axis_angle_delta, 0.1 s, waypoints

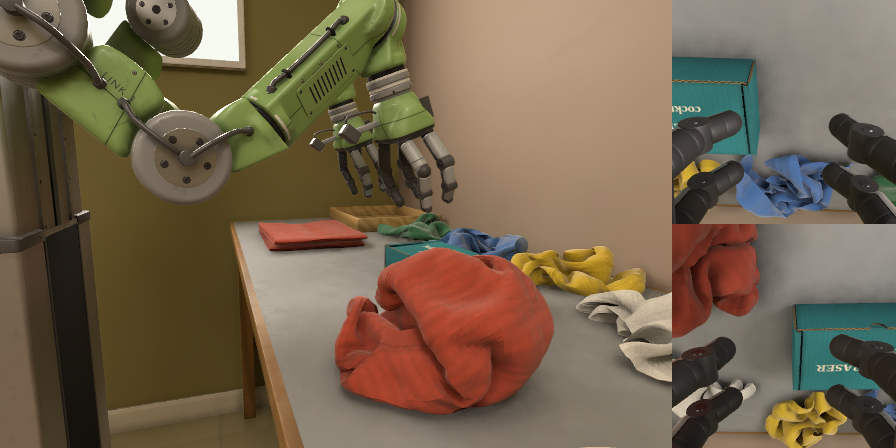R 446 -138 191, 35 2 -94, -5 100 0, 58, tips 19 -37 147, 18 37 147, -18 37 147, -18 -37 147. L 471 137 188, 34 2 -94, -5 100 0, 54, tips 18 35 146, 18 -35 147, -18 -35 147, -18 35 147. Base. Camera 148 -660 241, 30 94 -16, 95 -30 0

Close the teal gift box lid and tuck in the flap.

right position: 0.1 0.0 -0.2; rotation: -0.87 0.19 -0.46 0.3; gripper: 5.9; thumb: 0.0 -0.1 0.0; index: 0.0 0.1 0.0; middle: 0.0 0.1 0.0; ring: 0.0 -0.1 0.0
left position: -0.7 0.4 0.1; rotation: 0.84 -0.48 0.25 0.4; gripper: 6.0; thumb: 0.0 0.3 0.0; index: 0.0 -0.3 0.0; middle: 0.0 -0.3 0.0; ring: 0.0 0.3 0.0
base: 0.1 0.0 0.0
